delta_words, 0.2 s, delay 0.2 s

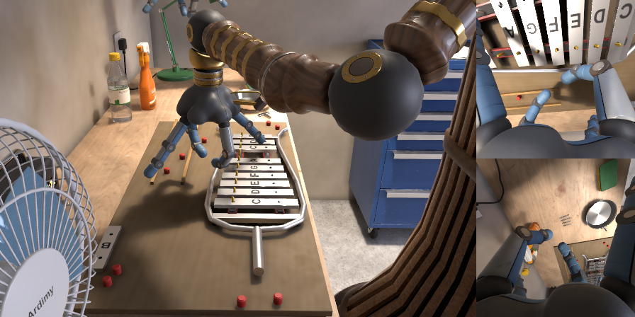R -172 189 1505, 0 100 0, 53 0 -85, 23, tips 0 -21 179, 146 0 158, 0 21 179, -144 0 159. L -63 424 846, -2 100 2, 59 2 -81, 35, tips 0 27 163, 146 0 157, 0 -28 163, -144 0 160. Base. Camera 499, 0 44 90, 100 0 0

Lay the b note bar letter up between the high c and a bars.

R right 0t500500500i500500500m500500500r498500498 L left 66 up 1 near 88 ccw 23 open 1t500500500i499500501m500500500r498500498 B500500500
